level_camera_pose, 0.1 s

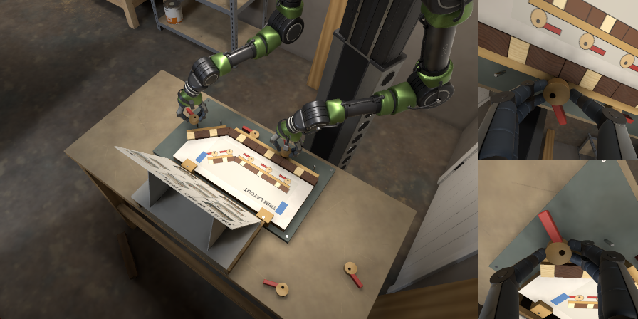R -188 1009 828, 0 100 0, 96 0 29, 31, tips 0 -25 145, 12 22 145, -12 23 145. L 165 1008 672, 0 100 -1, -95 1 32, 31, tips 0 23 144, 12 -24 146, -12 -24 146. Base. Camera 1094, -1 85 53, 100 1 0
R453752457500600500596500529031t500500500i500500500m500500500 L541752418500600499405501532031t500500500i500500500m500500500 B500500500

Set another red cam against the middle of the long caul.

R453752457500600500596500529016t500523492i500481493m500480492 L539752427500600501411500546016t500476490i500522492m500522493
